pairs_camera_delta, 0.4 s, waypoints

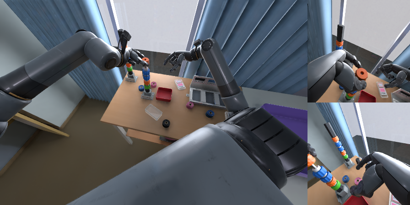R 90 -212 608, -69 66 32, -39 -70 60, 33, tips 17 12 123, 27 80 125, 6 44 75, -13 40 66. L -48 -202 504, 74 15 66, 39 70 -60, 20, tips 17 -20 123, 25 -69 125, 6 -45 63, -14 -43 56. Base. Head -27 56. Camera 579, 0 -56 -83

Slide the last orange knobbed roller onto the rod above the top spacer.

R: position x=+0 y=+0 z=+0 grip=-1 thumb thumb_x=+0 thumb_y=+0 thumb_z=+0 index index_x=+0 index_y=+0 index_z=+0 middle middle_x=+0 middle_y=+0 middle_z=+0 ring ring_x=+0 ring_y=+0 ring_z=-1 | L: position x=+0 y=+11 z=+16 grip=-15 thumb thumb_x=+2 thumb_y=-12 thumb_z=-2 index index_x=-1 index_y=+10 index_z=-2 middle middle_x=+0 middle_y=+0 middle_z=+0 ring ring_x=+0 ring_y=+0 ring_z=+0 | head pan=+0.2 tilt=+0.0
